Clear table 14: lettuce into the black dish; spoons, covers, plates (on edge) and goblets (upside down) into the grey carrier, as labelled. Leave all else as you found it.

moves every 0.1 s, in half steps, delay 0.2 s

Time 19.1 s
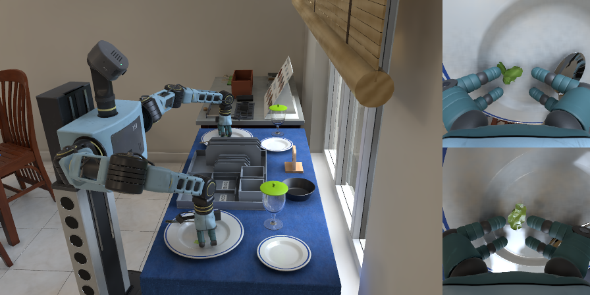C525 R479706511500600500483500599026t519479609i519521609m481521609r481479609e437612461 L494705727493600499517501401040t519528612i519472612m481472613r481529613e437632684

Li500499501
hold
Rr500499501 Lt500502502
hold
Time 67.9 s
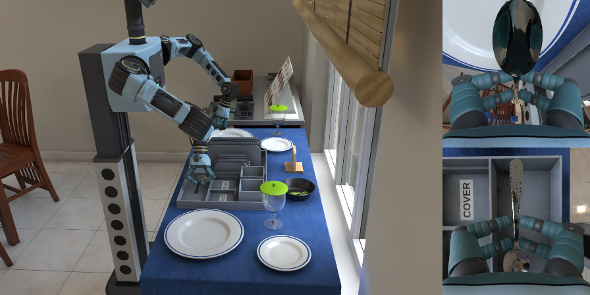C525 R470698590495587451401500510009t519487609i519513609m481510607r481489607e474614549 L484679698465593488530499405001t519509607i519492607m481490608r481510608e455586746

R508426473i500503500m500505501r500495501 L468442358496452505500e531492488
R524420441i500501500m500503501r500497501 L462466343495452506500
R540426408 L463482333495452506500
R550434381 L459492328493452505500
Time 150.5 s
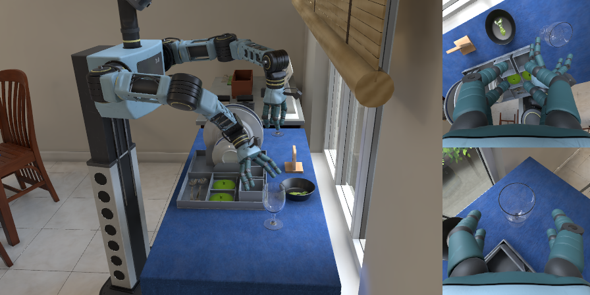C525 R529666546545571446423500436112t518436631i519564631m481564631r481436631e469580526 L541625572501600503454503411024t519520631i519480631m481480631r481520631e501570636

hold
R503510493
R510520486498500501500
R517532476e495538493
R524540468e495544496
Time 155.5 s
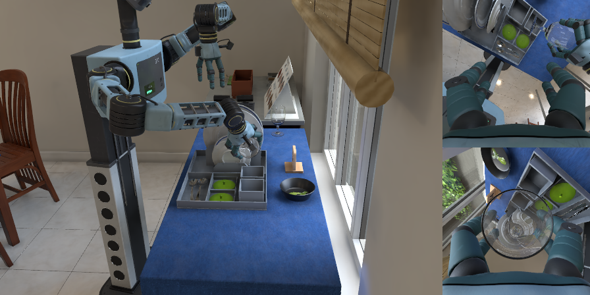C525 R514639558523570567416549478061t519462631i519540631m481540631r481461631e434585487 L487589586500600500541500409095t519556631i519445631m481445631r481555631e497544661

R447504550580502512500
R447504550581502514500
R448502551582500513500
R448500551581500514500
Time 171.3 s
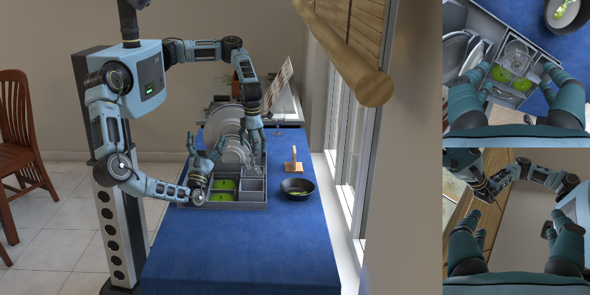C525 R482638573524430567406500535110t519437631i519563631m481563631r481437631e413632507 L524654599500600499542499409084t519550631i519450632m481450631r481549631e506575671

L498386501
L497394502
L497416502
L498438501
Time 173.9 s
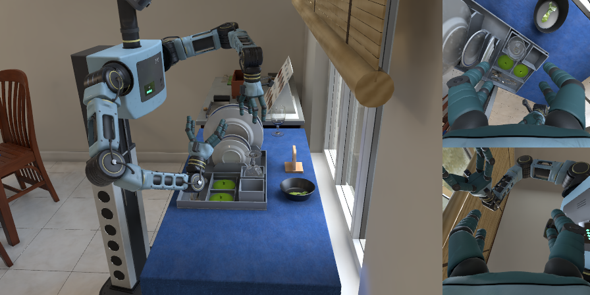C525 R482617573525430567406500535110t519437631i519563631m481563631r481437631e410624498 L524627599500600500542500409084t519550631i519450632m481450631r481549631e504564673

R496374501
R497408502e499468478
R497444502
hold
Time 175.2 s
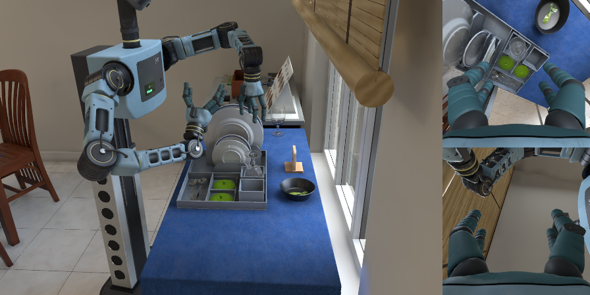C525 R483593576523429567405500532110t519437631i519563631m481563631r481437631e412615495 L524627604500600500545500411084t519550631i519450632m481450631r481549631e503564679

L502500516 B497551565
B497555570
B496555570
B496552566
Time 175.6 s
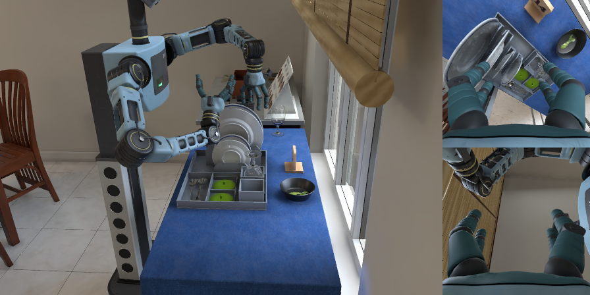C525 R493593613510430570401500515110t519437631i519563631m481563631r481437631e437616518 L528627647500600500560500420084t519550631i519450632m481450631r481549631e494564715

B497545558
B499535545
B499523530
B500510513
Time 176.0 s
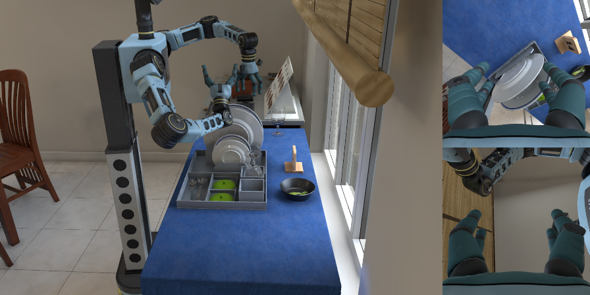C525 R494593644499430571400500499110t519437631i519563631m481563631r481437631e453615538 L524627684500600499572500430084t519550631i519450632m481450631r481549631e482564742

hold
hold
hold
hold
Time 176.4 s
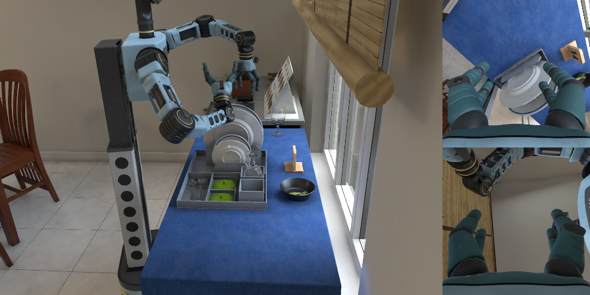C525 R494593650497429571400500495110t519437631i519563631m481563631r481437631e458615547 L523627691500600500574500433084t519550631i519450632m481450631r481549631e476564751

hold
hold
hold
hold
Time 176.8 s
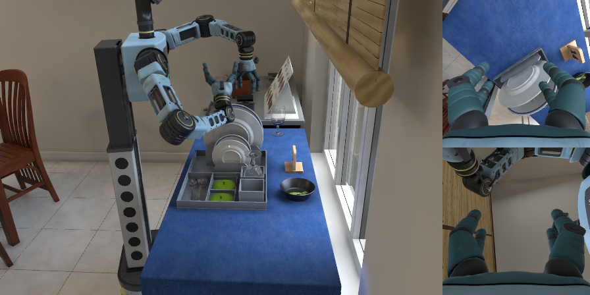C525 R494593651497430571400500495110t519437631i519563631m481563631r481437631e458615547 L523627691500600500574500433084t519550631i519450632m481450631r481549631e476564751

L502504506497492500500t500506500i500494499m500494500r500506500
L507510517492484499500t500514500i500486499m500486500r500515500
L515524536485468496500
L524534551477454495500i500491500m500491500r500509500
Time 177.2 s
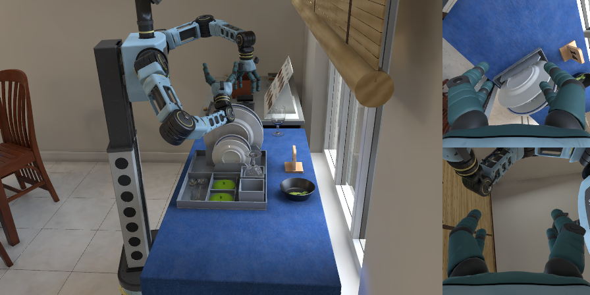C525 R495593650497430571400500495110t519437631i519563631m481563631r481437631e458615547 L523627691500600499575500434090t519553631i519448631m481448631r481552631e476564752

L531544561470440492500
L535548566467432491500
L535550571467430491500
L536552572467428491500
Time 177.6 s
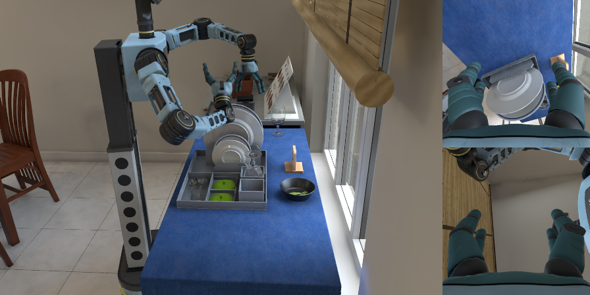C525 R495593650497430571400500495110t519437631i519563631m481563631r481437631e458615547 L528634699505599485591489460112t519564631i519436631m481436631r481564631e471570761

L536552572466428490500
L536552572466428490500
L535552571466428490500
L535552571466428490500
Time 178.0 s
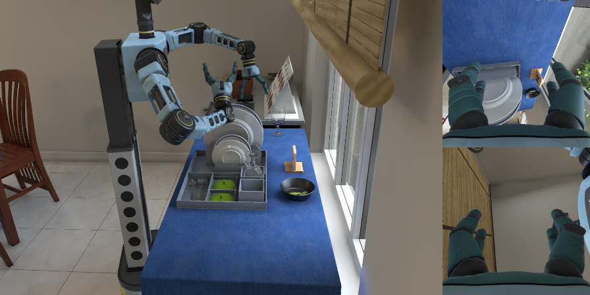C525 R495593650497430571400500495110t519437631i519563631m481563631r481437631e458615547 L534641709516595473598482495112t519564631i519436631m481436631r481564631e465575767

L537552569466428490500e464526525
L537552569467430491500
L536554568465430493500
L536552568464428491500
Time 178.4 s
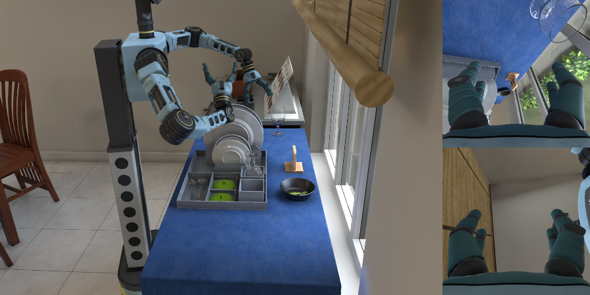C525 R494593651497430571400500495110t519437631i519563631m481563631r481437631e458615547 L540649720533588466591480536112t519564631i519436631m481436631r481564631e457580773

L536554568466428490500
L536552568466428490500
L533552565467430491500
L533548560469434490500
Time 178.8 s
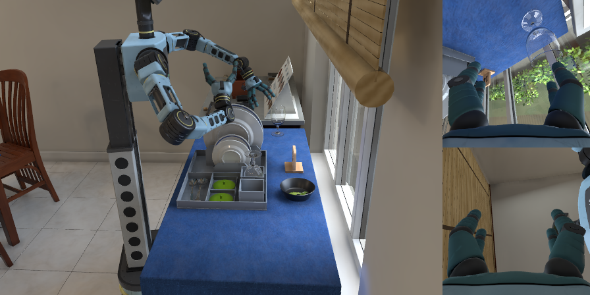C525 R495593651497430571400500495110t519437631i519563631m481563631r481437631e458616547 L547657730550580466570486570112t519564631i519436631m481436631r481564631e453584775

L526538548475446493500
L520528535481460494500
hold
hold
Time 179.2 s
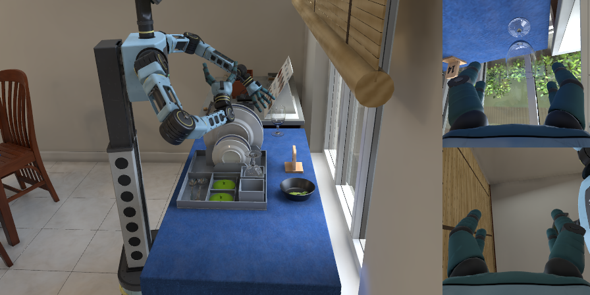C525 R495593651497430571400500495110t519437631i519563631m481563631r481437631e458616547 L552664740563573473542497591112t519564631i519436631m481436631r481564631e452588775

L501502502
hold
hold
hold
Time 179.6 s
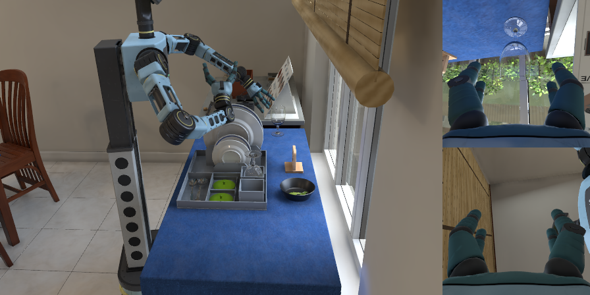C525 R494593651497430571400500495110t519437631i519563631m481563631r481437631e458616547 L553666742566571475535500594112t519564631i519436631m481436631r481564631e453590775

L510512493
L521528488500498500500
L536544482
L544552479
L548554478
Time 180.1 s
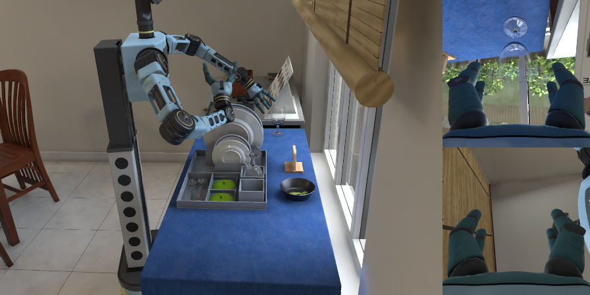C525 R494593651497430571400500495110t519437631i519563631m481563631r481437631e458616547 L555668741566571475535500594112t519564631i519436631m481436631r481564631e456592772

L548550481
L540542484
L528530488
L515518494
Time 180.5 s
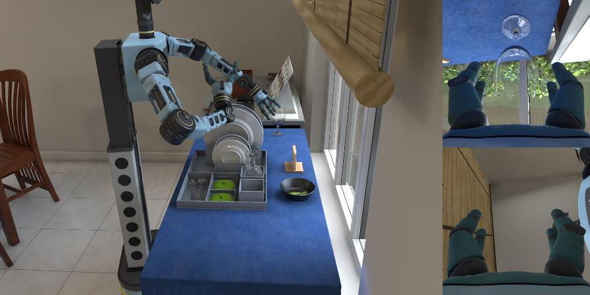C525 R495593651497430571400500495110t519437631i519563631m481563631r481437631e458616547 L563677738566571475535500594112t519564631i519436631m481436631r481564631e463598765

hold
hold
hold
hold
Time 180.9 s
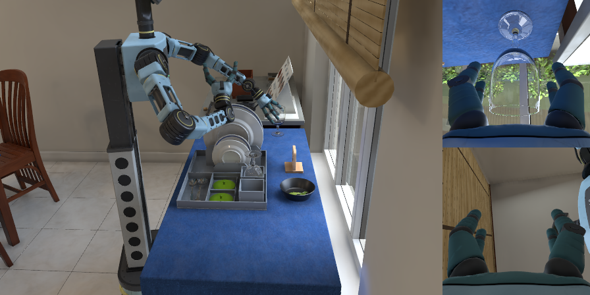C525 R495593651497430571400500495110t519437631i519563631m481563631r481437631e458616547 L566680737566571475535500594112t519564631i519436631m481436631r481564631e465601762

hold
hold
hold
L498496497
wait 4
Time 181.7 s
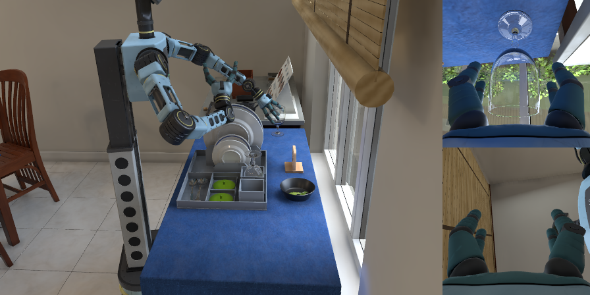C525 R495593651497430571400500495110t519437631i519563631m481563631r481437631e458616547 L566680737566571476535500594112t519564631i519436631m481436631r481564631e465601762

R497496502493498497500t500505500i500495500m500496500r500504500 Lt500488500i500512500m500512500r500488500
R497494507484498492500
R498488514468494483500t500505500i500495500m500496500 Lt500489500i500511500m500511500r500489500
R498482518455490475500t500504500i500496500m500496500r500504500 Lt500489500i500510500m500511500r500489500
R497476524444488469500m500496500 Lt500488500i500511500m500511500r500489500
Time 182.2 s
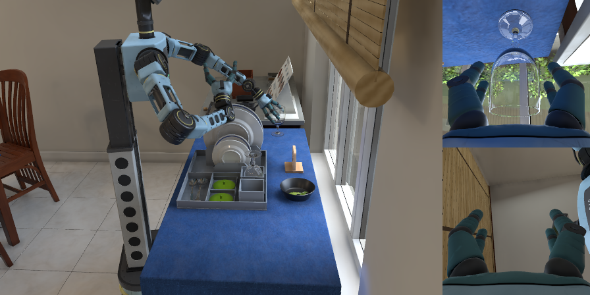C525 R494592651494433574400502494101t519441631i519559631m481560631r481440632e459613546 L566680736566571476535500594091t519553631i519446632m481446631r481554631e465601762

R498474528437488466500t499500500i500500499m500499500r500501500 Lt500489500i500510500m500511500r500489500
R499474530433488464500t500505500i500492501m500493501r500507501 Lt500489500i500510500m500511500r500489500
R498472531432488463500t500500499i500499500m500499500r500502500 Lt500495500i500510500m500499500r500490500
R499472533432488463500t500505501i500492502m500493501r500506501 Lt500499500i500500499m500501500r500499500
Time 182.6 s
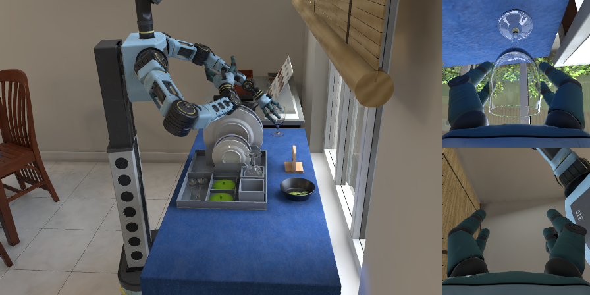C525 R494590656480459589402515485096t519444631i519556631m481556632r481443632e464602542 L566680736566571476535500594067t519540631i519457632m481457631r481543631e465601762

R499472533432488463500t500498500i500503499m500502499r500499499 Lt500492499i500513499m500515499r500488499
R499472533432486463500i500503499r500498499 Lt500483497i500527496m500530495r500475496
R499470533432486463500 Lt500477495i500536492m500537492r500466492
R497470534432488463500
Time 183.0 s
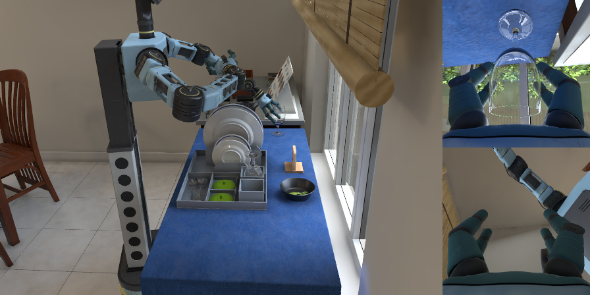C525 R493587660469493595407525472088t519447632i519551632m481552632r481447632e470593543 L566680736566571476535500594065t519539631i519457631m481457631r481540632e465601762

R497470537431488461500e568392562 L497494500
R497472537431488461500 L497484500
R495472538429488462500 L494466499498500501500e500476510
R494472536431488461500 L489434495492500506500e492462523
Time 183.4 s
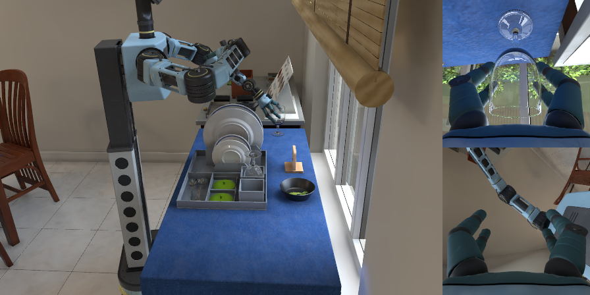C525 R493583666465538586417530453094t519445631i519555631m481555631r481445631e483575552 L566680736566571476535500594062t519537631i519459631m481459631r481538631e465600762

R492472537431488461500 L484400492480500514500e481454533
R492472537431488461500 L474370484466500524500e472452540
R491472539432488463500 L467346477453502534500
R491474539432488463500 L462332471442502539500
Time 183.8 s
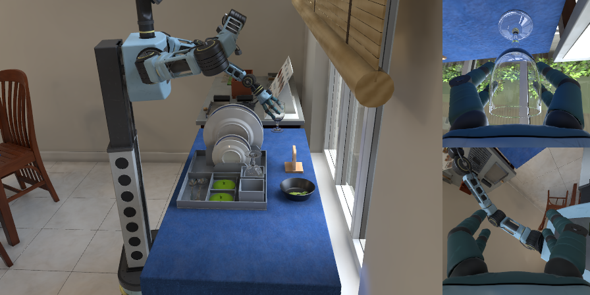C525 R493580672470572562427525436094t519445631i519555631m481555631r481444631e490557568 L565670736563572472534506594062t519537631i519459631m481459631r481538631e463594767

R491474539433486461500 L458328468437502542500
R492476537435486463500 L456334465435502543500
R490478534439488465500 L452348463434502545500
R491482526450490471500 L446372458434504545500
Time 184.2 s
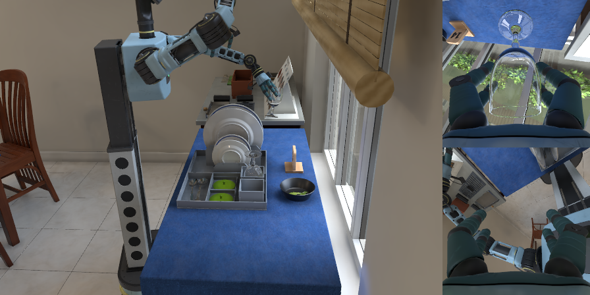C525 R492576677484594529436513424094t519445631i519555631m481556631r481444631e489541590 L559646732549572451528540587062t519537631i519459631m481459631r481538631e458587772

R493488517463492479500 L438398453434504545500
R494492509478496486500 L429432448435502546500
R497496502 L421460441433502547500
L416480437433502547500
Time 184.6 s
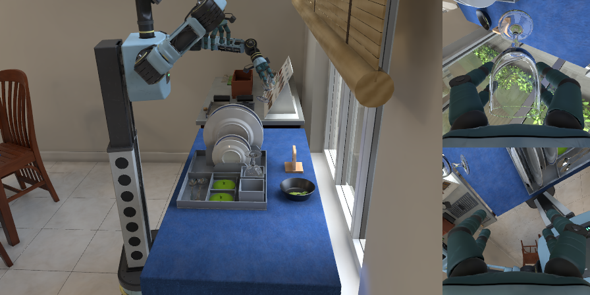C525 R492574681497600503442501419094t519445631i519555631m481556631r481444631e484535606 L551627726532561427516572567062t519537631i519459631m481459631r481538631e456586773

L412492435433502547500
L411498436433502547500
L408500435433502547500
L408502435433500547500
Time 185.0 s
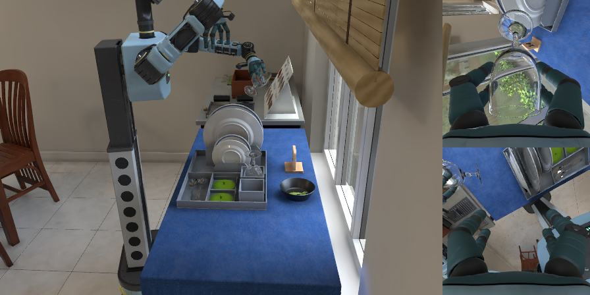C525 R492574682500600500442500419094t519445631i519555631m481556631r481444631e484534607 L538624716520538410495592538062t519537631i519459631m481460631r481538631e451590776

L409502434433500547500
L408504433433500547500
L408502433433500547500
L409502434435500546500e468536500
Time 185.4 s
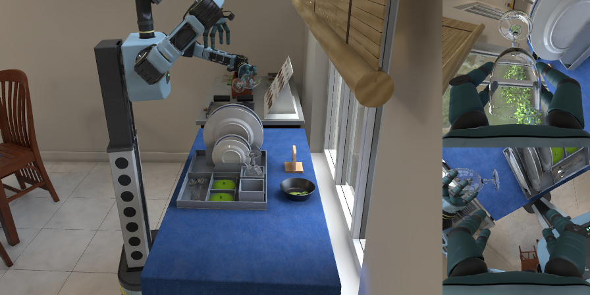C525 R492574682500600500442500419094t519445631i519555631m481556631r481444631e484534607 L524624706514509401471596504062t519537631i519459631m481460631r481538631e445596777

L411500436435502546500e473536497
L417494439435502546500
L424486444435502546500
L433476450435500546500
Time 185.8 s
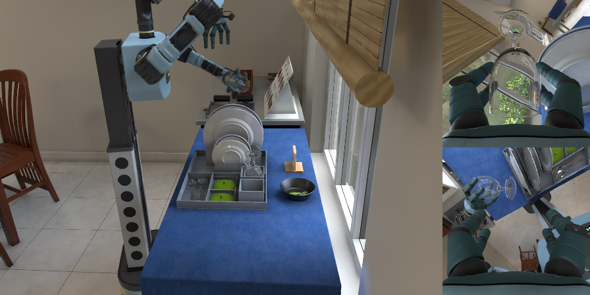C525 R492574682500600500442500419094t519445631i519555631m481556631r481444631e484534607 L511623696516477404449581472062t519537631i519459631m481460631r481538631e440602777

L440466454435500546500
L446458458435500546500
L451454461436500545500
L452452463438500544500
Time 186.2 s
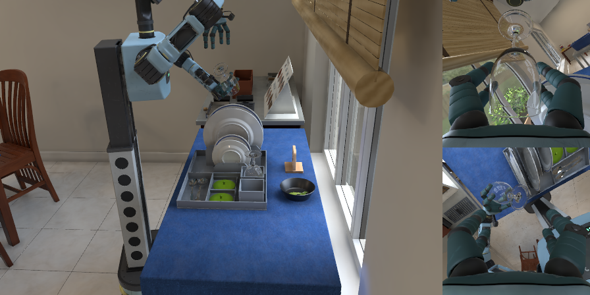C525 R492574682500600500442500419094t519445631i519555631m481556631r481444631e484534607 L502620689523453415433556451062t519537631i519459631m481460631r481538631e437606776

L457452467441500542500
L463460472451500535500
L473470480464500525500
L484482487
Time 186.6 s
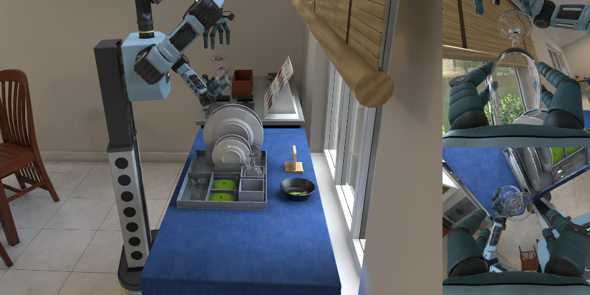C525 R492574682500600500442500419094t519445631i519555631m481556631r481444631e484534607 L494611683539433437424515437062t519537631i519459631m481460631r481538631e433614773

hold
hold
hold
L498498497499502498500
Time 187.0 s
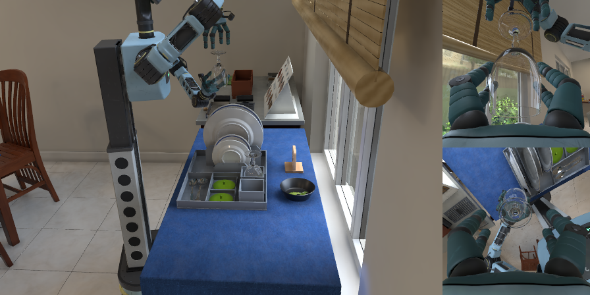C525 R492574682500600500442500419094t519445631i519555631m481556631r481444631e484534607 L492609682545430445423500436062t519537631i519459631m481460631r481538631e432616772

hold
hold
L498498497500500500500
Li501534492m501534492r501468492
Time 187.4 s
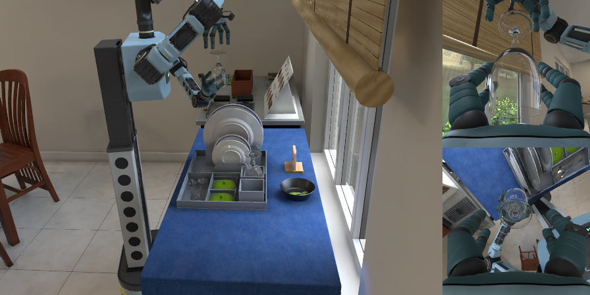C525 R492574682500600500442500419094t519445631i519555631m481556631r481444631e484534607 L492609682545429446423500436062t519537631i519459631m481460631r481538631e432616772

Li501534492m501534492r501468492
R497500495 Li501534492m501534492r501468492
Li501534492m501534492r501468492
Li501534492m501534492r501468492
Li501534492m501534492r501468492
Li501534492m501534492r501468492
Li501534492m501534492r501468492
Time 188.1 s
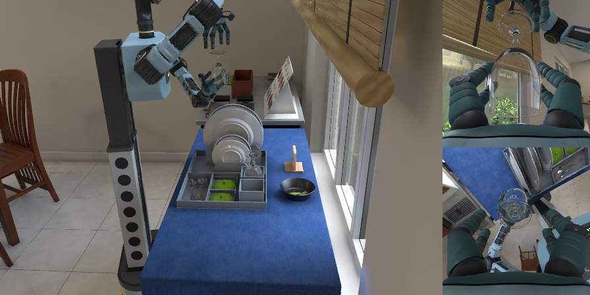C525 R492574681500600500442500419094t519445631i519555631m481556631r481444631e484534607 L492609682545429446423500436062t519537631i519459631m481460631r481538631e432616772

Li501534492m501534492r501468492
Li502534492m501534492r501468492
R498502497 Li502534492m502534492r502468492
R498510497 Lt499479496i502534492m502534492r502468492
R499522498 Li502534492m502534492r502468492
R497536500 Li502534492m502534492r502468492
R497548500502498499500 Li502534492m502534492r502468492
R496558498 Li502534492m502534492r502468492
